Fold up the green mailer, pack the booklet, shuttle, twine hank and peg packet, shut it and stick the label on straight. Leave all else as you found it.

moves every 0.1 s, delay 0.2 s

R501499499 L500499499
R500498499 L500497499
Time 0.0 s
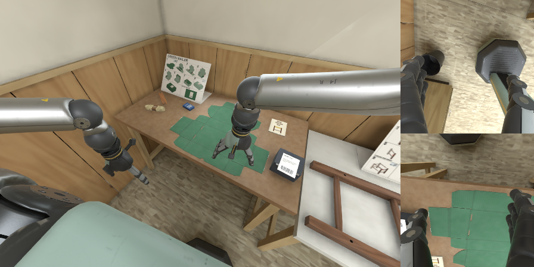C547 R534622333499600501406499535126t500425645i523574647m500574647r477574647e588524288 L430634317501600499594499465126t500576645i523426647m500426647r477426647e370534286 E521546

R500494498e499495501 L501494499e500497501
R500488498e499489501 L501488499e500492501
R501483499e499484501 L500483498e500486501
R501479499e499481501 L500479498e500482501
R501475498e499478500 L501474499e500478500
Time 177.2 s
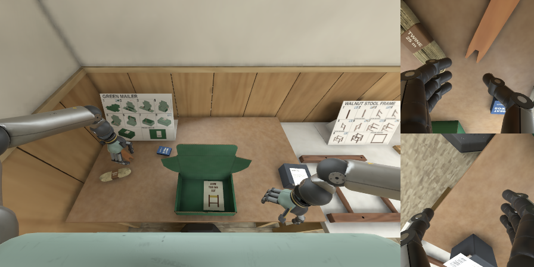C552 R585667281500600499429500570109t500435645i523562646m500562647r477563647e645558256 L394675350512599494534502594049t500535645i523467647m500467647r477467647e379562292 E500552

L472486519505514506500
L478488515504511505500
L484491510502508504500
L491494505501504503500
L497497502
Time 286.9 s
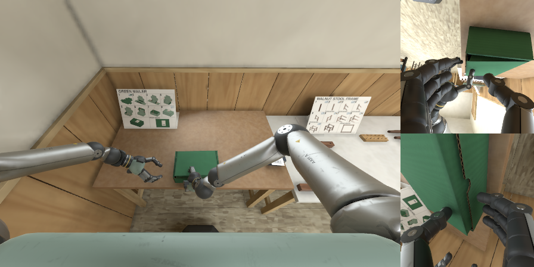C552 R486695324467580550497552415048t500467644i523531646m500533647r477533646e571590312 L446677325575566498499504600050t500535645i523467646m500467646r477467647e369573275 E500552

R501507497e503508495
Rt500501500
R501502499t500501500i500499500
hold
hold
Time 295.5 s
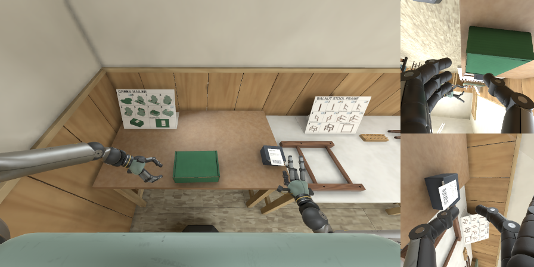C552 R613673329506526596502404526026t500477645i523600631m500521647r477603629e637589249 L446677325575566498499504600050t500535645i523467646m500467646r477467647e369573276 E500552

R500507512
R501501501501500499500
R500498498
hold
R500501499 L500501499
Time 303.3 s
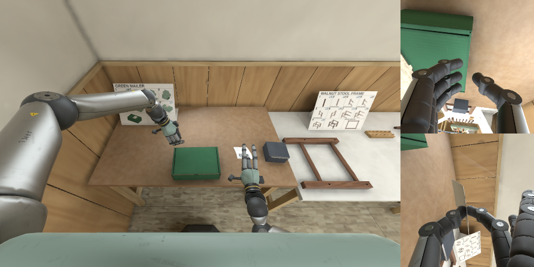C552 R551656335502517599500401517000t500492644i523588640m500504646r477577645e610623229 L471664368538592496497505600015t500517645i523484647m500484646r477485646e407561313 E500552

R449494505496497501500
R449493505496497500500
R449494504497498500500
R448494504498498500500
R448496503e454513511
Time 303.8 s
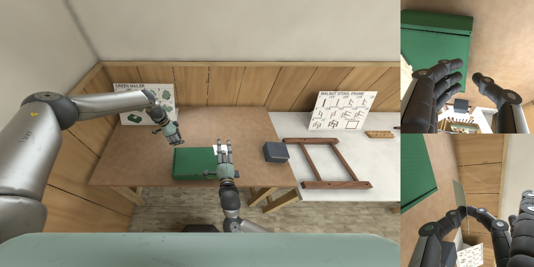C552 R522654338498523597500403523000t500492644i523588640m500504646r477577645e588634234 L471664368538592496497505600015t500517645i523484647m500484646r477485646e407561313 E500552

R452502502e457509511
R461511501e463506507
R476520500e476503503
R490526499e490501502
R499521498
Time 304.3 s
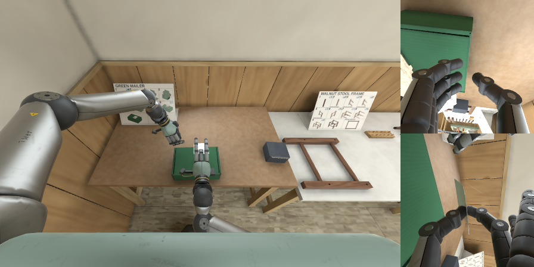C552 R500658340497524597499403524000t500492644i523588640m500504646r477577645e568638237 L471664368538592496497505600015t500517645i523484647m500484646r477485646e408561313 E500552

R502510499
hold
R501499499
hold
hold
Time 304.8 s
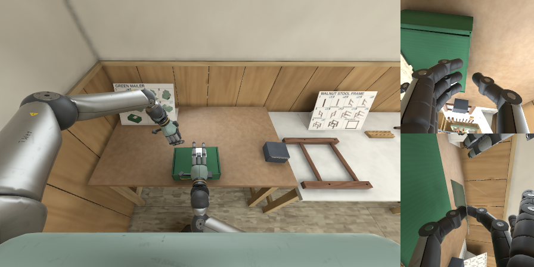C552 R499664340497524597499403524000t500492644i523588640m500504646r477577645e567638237 L471664368538592496497505600015t500517645i523484647m500484646r477485646e408561313 E500552

hold
hold
L500499498
hold
R501499499
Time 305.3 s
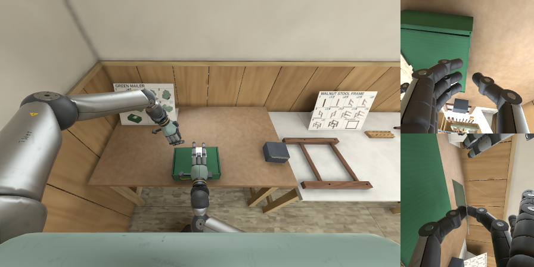C552 R499664340497524597499403524000t500492644i523588640m500504646r477577645e567638237 L471664367538592496497505600015t500517645i523484647m500484646r477485646e407561313 E500552

hold
R501501499
R502506498500499500500
R502511497
R502513496499499500500
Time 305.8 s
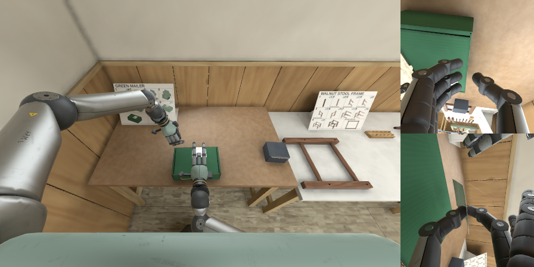C552 R500665339496524597499403524000t500492644i523588640m500504646r477577645e567638237 L471664367538592496497505600015t500517645i523484647m500484646r477485646e407561313 E500552

R501513496497500500500
R501513495493500500500
R500512494489500500500 L504499499
R501511493486500500500 L518502497
R501511494485500500500 L532505496
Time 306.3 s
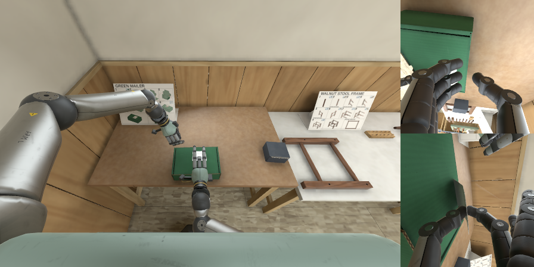C552 R500672337496533594499406533000t500492644i523588640m500504646r477577645e567638235 L471664367538592496497505600015t500517645i523484647m500484646r477485646e408561313 E500552

R501511496484500499500 L538506495
R501509497485500499500 L537505496
R501504498491500500500 L536506495
L535507495
L530510493
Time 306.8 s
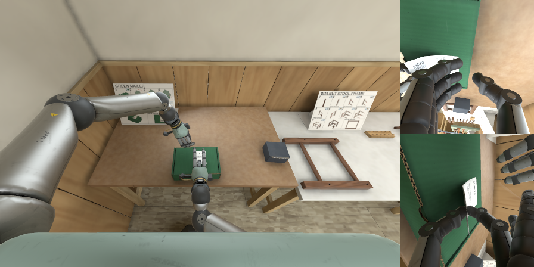C552 R500678335497556583498417556000t500492644i523588640m500504646r477577645e565638235 L489668366538592496497506600015t500517645i523484647m500484646r477485646e419566316 E500552

L524512491
L520514491
L517514491
L510516493
L505514496
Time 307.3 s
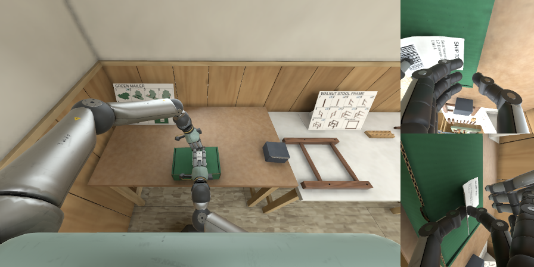C552 R500678335497556583498417556000t500492644i523588640m500504646r477577645e565638235 L502675362538592496497506600015t500517645i523484647m500484646r477485646e428571317 E500552

L501508497
hold
L500502499
hold
hold
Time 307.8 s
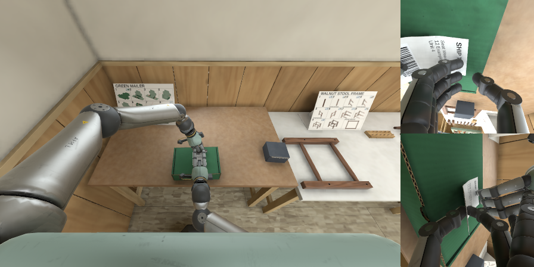C552 R500678335497556583498417556000t500492644i523588640m500504646r477577645e565638235 L503678361538592496497506600015t500517645i523485646m500484646r477485646e430574317 E500552

L500504499
L500507499i500499502
L500510499
R500500499 L500511500501500500500i500498503
L499512500
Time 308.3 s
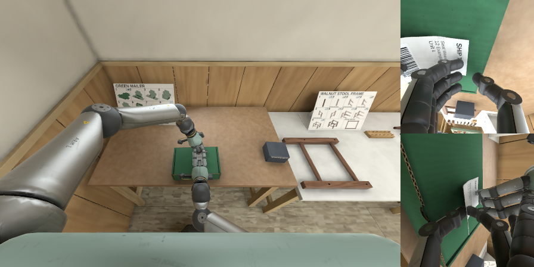C552 R500678336497556583498417556000t500492644i523588640m500504646r477577645e565638236 L504679362538592496497506600015t500517645i523485645m500484646r477485646e431574318 E500552

L499512500
Li500497504
Li500497505
hold
Li500496505
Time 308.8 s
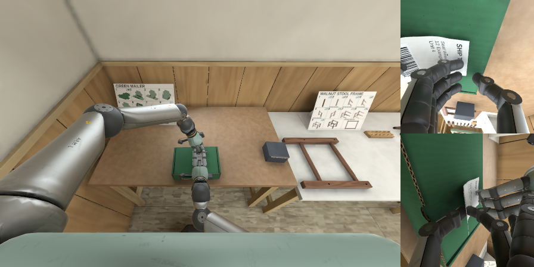C552 R500678336497556583498417556000t500492644i523588640m500504646r477577645e565638236 L504679362537593495497506600015t500517645i523486644m500484646r477485646e432574318 E500552

Rt500508496m500487494 Li500496506
Rt500502499m500496498 L499513499i500495506
Rt500499500m500501500
hold
Rt500499500m500501500 Li500494506
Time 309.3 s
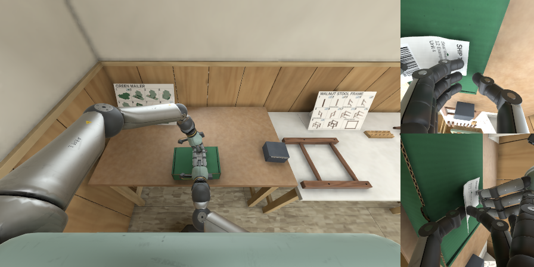C552 R500678336497556583498417556000t500491644i523588640m500505647r477577645e565639237 L504679362537593496497506600015t500517645i523486645m500484646r477485646e432574319 E500552

Li500493506
Rt500497500m500503500 Li500492506
Rt500492500i500505496m500509500r500509495
Rt500487500i500509493m500512500r500515492 Li500491506
Rt500485499i500511492m500511500r500517490 L499513499
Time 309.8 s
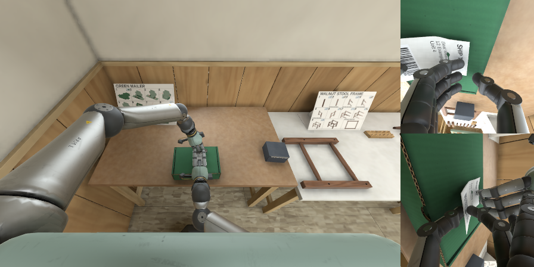C552 R500678336497556583498417556005t500487645i523589640m500509647r477579645e565638237 L503679363537593496496506600015t500517645i523486646m500484646r477485646e432574319 E500552

Rt500487499i500509493r500515490 Li500491506
Ri500506495r500511492 Li500491506
Rt500494499r500507494 Li500491505
R500500495t500496500i500502498 Li500490505
R500501492t500497500r500503498
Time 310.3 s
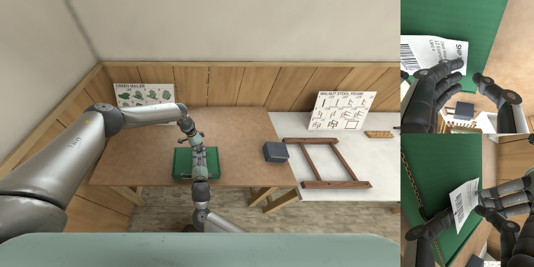C552 R500678337497555583498417555029t500473644i523601631m500520647r477600631e565638237 L503678362537593495497506600015t500517645i523485647m500484646r477485646e432574318 E500552

R501501490t500498500i500501499
R501501489t500499500r500503497e504500497
R501501487t500499500
R500500486t500499500 L500513497
R500498484t500499500 Li500494504
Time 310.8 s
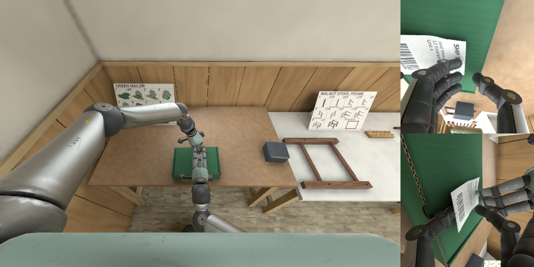C552 R500678334497555584498416555028t500474645i523602629m500520647r477602629e566638235 L504678362537593495497507600015t500517645i523482647m500484646r477485646e432573318 E500552

R501495488t500499501
R501494490t500503501
R501495492t500504500
R501497495t500504500 L499514498i500493504
Rt500503500
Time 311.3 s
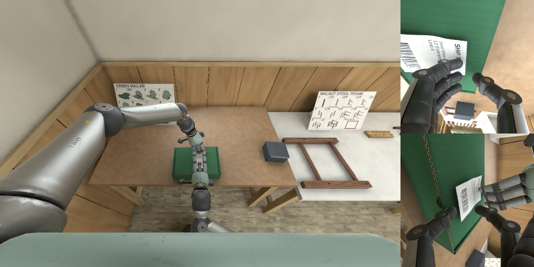C552 R500676328496556583498417556027t500475645i523602629m500520647r477602629e567638232 L504678363537593496497506600015t500517645i523484647m500484646r477485646e432574319 E500552

hold
hold
hold
hold
R500501501
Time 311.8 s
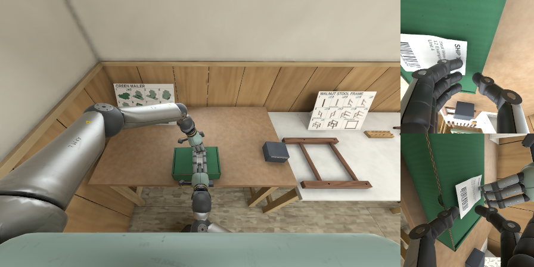C552 R500675327496556583498417556024t500478645i523602629m500520647r477602629e567638231 L503678363537593496497506600015t500517645i523484646m500484646r477485646e432574319 E500552

R499501502
hold
hold
R502499498 L499513498
R505493488500498500500 L499508498i500494505
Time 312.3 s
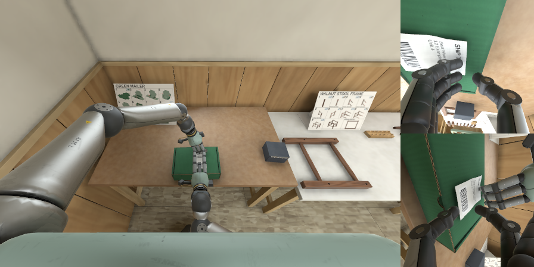C552 R500676328496556583498417556024t500478645i523602629m500520647r477602629e567638232 L503678363537593496497506600015t500517645i523484646m500484646r477485646e432574319 E500552

R511487480500496500500 L499502498
R524486487499492500500 L499497498
R536486498499487499500e568485507 L500495496
R542486506500485499500e582474517 L500498486i500494502
R544487508500485500500 L500502478502500499500i500501498
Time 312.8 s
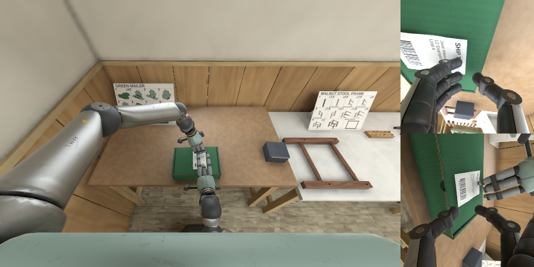C552 R510670322487557581491418556024t500478645i523602629m500520647r477602629e585635228 L503677361537593496497506600015t500517645i523480651m500484646r477485646e430573317 E500552

R543488507499484500500 L499508483i500504496
R542488506499484500500 L499510492i500502498
R541489508499484500500 L498509498i500502498
R539491508498485500500 L498507500
R525495505498491500500 L497502500
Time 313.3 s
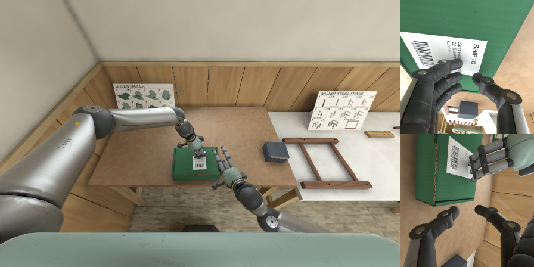C552 R531663327466557574475418552024t500478645i523602629m500520647r477602629e625609239 L503679356538592497497504600015t500517645i523485646m500484646r477485646e424574317 E500552

R509498502 L497497499
L497496489i500500501
R498499499500499500500 L499498480
L500504484
L501509493
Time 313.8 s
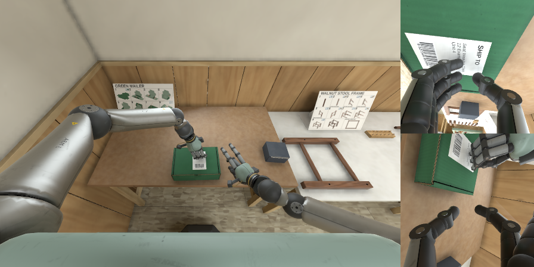C552 R538662328459559570471419551024t500478645i523602629m500520647r477602629e633599240 L503678351538592497497504600015t500517645i523485646m500484646r477485646e421574315 E500552

L500508499
L499506500i500498502
L499501501i500497503
L499496499
L500496489i500497503
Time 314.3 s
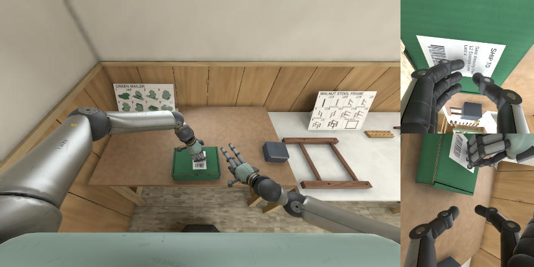C552 R538662328459559570471419551024t500478645i523602629m500520647r477602629e633599241 L503679350538593497496504600015t500517645i523486645m500484646r477485646e421575316 E500552

L500498480
L499504484i500501500
L499509493i500501499
L499510499
L498507501
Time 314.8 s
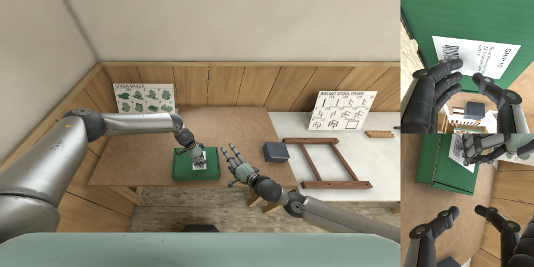C552 R538662328459559570471419551024t500478645i523602629m500520647r477602629e633598241 L504679344538592498497504600015t500517645i523486646m500484646r477485646e418576315 E500552

L498501501
L498496499i500497503
L498495490
L499497481
L499505484i500501500
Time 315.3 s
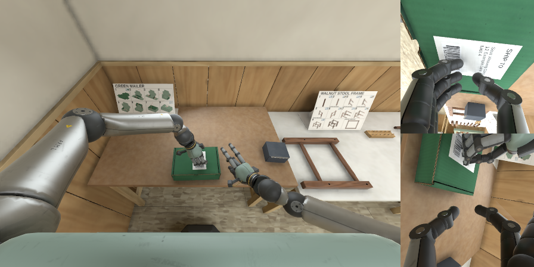C552 R538662328459559570471419551024t500478645i523602629m500520647r477602629e633598240 L503678342538593497496504600015t500517645i523484647m500484646r477485646e417575313 E500552

L500511492i500501499
L499510499
L498508501
L498501501e500498501
L498495501i500499503e499494502
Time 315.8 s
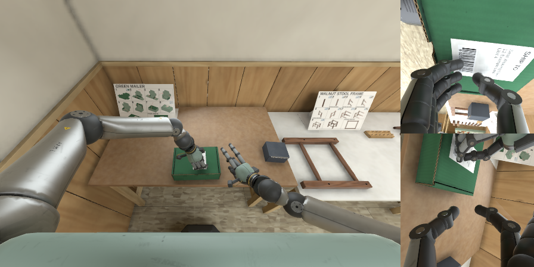C552 R538662329459559570471419551024t500478645i523602629m500520647r477602629e633599242 L504679339538592497497504600015t500517645i523485644m500484646r477485646e416577314 E500552

L498495500
L499496499
hold
Li500500499
hold
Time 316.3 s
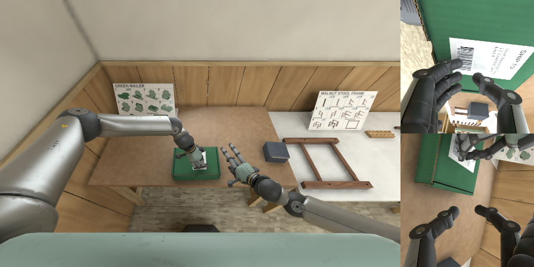C552 R538662328459559570471419551024t500478645i523602629m500520647r477602629e633598241 L503678339538592497496504600015t500517645i523484647m500484646r477485646e416575313 E500552

hold
R499499499 L498500500
R498499498
hold
R499499498
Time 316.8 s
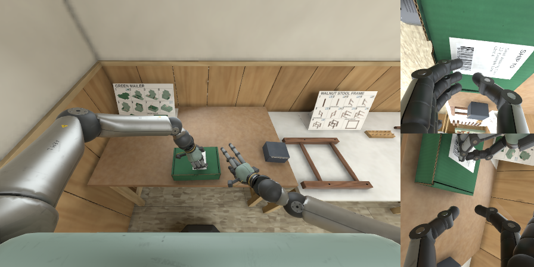C552 R538662328459559570471419551024t500478645i523602629m500520647r477602629e633598241 L503678339538592497497504600015t500517645i523484646m500484646r477485646e415575313 E500552

hold
hold
Rt500497500m500504500 L498482500t500504500i500496500m500496500r500496500
Rt500493500m500507500 L494466501499499500500t500507500i500493500m500493500r500492500
Rt500490500m500510500 L480463503t500510500i500490500m500490500r500490500
Rt500489500m500511500 L466468503t500511500i500489500m500489500r500489500
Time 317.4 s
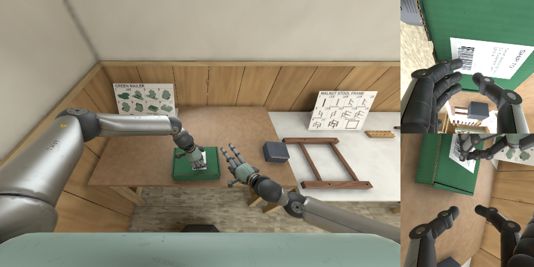C552 R538662328459559570471419551027t500477645i523602629m500522647r477602629e633598240 L503673339538592498496504600019t500519645i523482646m500483646r477483646e413571313 E500552

Rt500488500m500512500 L459472504t500512500i500488500m500488500r500488500
Rt500488500m500512500 L457474505t500513500i500488500m500488500r500488500
Rt500489500m500510500 L457475505t500513500i500488500m500488500r500488500
L457474505t500512500i500489500m500489500r500489500e471479484
L458474504i500493500
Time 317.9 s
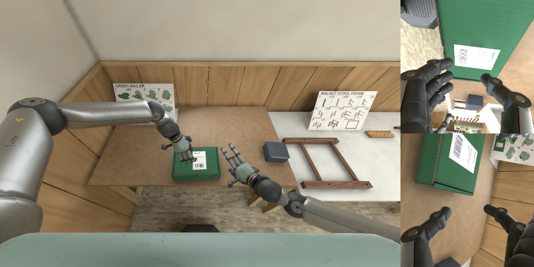C552 R538661328459559570471419551059t500462645i523602629m500538647r477602629e633598241 L484657342538592497495505600051t500535645i523466646m500466647r477466646e395560307 E500552

L460475504
Rm500501500 L475485502
Rt500499500
L500500500
hold
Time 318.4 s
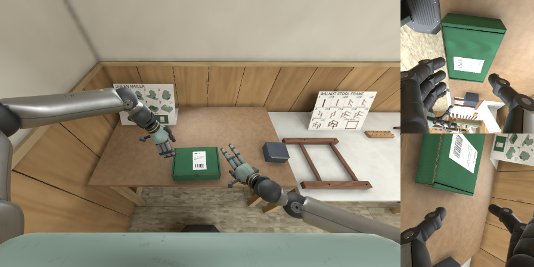C552 R538662328459559570471419551068t500456645i523602629m500542647r477602629e633599241 L466647344538592497496505600069t500544645i523458647m500457647r477457646e386554300 E500552

hold
hold
R499499498 L499499498
R499499498 L499499498
R500499498 L500499498
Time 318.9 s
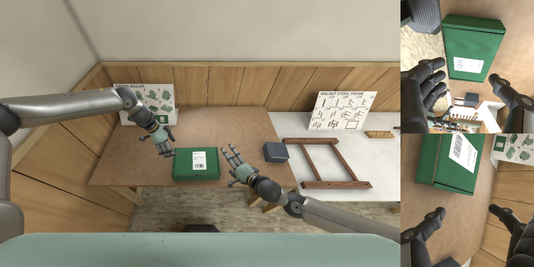C552 R538662328459559570471419551069t500456645i523602629m500543647r477602629e633599241 L466647344538592497496505600069t500544645i523457647m500457647r477457646e386554300 E500552

hold
hold
hold
hold
hold
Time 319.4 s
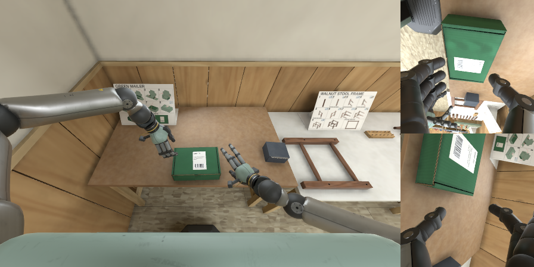C552 R538662327459559570471419551069t500456645i523602629m500543647r477602629e633599240 L466647344538592497496505600069t500544645i523457647m500457647r477457646e385554300 E500552

hold
hold
hold
hold
hold
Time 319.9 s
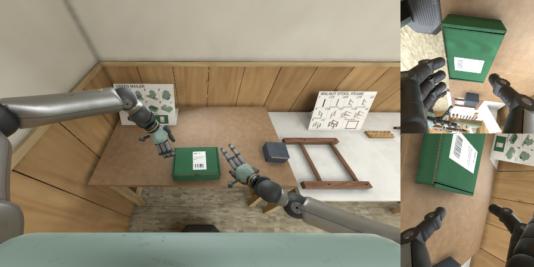C552 R538662327459559570471419551069t500456645i523602629m500543647r477602629e633599240 L466647344538592497496505600069t500544645i523457647m500457647r477457646e385554300 E500552

done
